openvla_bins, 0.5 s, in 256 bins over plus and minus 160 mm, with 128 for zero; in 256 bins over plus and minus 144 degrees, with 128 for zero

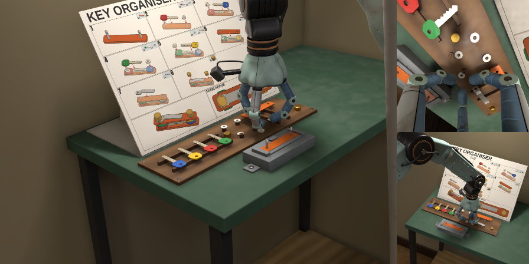R 131 -19 1125, 6 90 43, 37 -42 83, 26, tips 0 -21 133, 18 10 132, -18 10 132. Base. Camera 495, -6 -90 -43

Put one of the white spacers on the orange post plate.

129 139 135 128 125 127 50 128 127 128 128 128 128 128 128 128 128 128 128
